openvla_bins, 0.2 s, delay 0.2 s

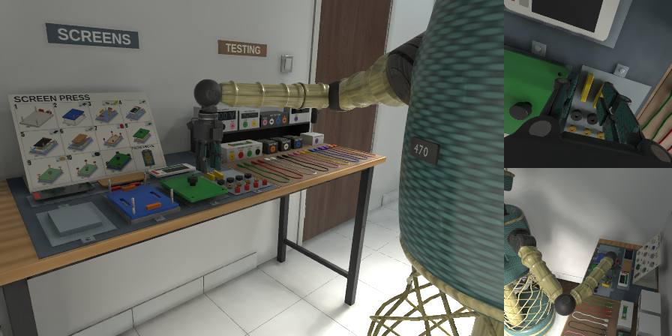R -143 -9 1066, -3 96 29, 75 -17 64, 43. Base. Camera 349, 3 -96 -29

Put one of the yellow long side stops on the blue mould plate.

128 130 128 128 128 128 39 128 128 128
